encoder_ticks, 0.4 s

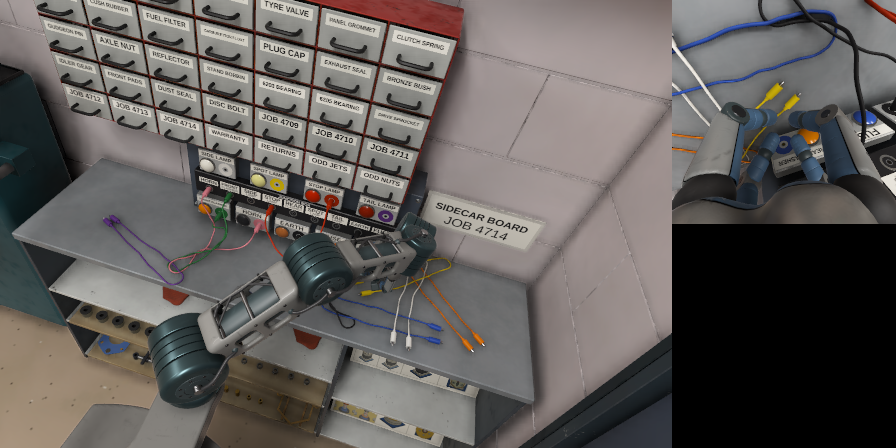R joints -7 52 52 58 -43 59 -41, 686 -232 783, 28 21 -94, 76 55 35, 33, tips 0 -26 157, 22 0 157, 0 27 158, -22 0 158. Torso joints 439. Base. Camera -58 -232 1644, 70 12 -70, 30 -94 14
1965,2634,2635,2711,1562,2725,1577,33,0,-26,157,22,0,157,0,27,158,-22,0,158,439,0,0,2048

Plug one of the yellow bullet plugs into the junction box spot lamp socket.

1973,2618,2649,2698,1566,2726,1573,33,0,-26,157,23,0,156,0,27,158,-23,0,158,439,0,0,2048
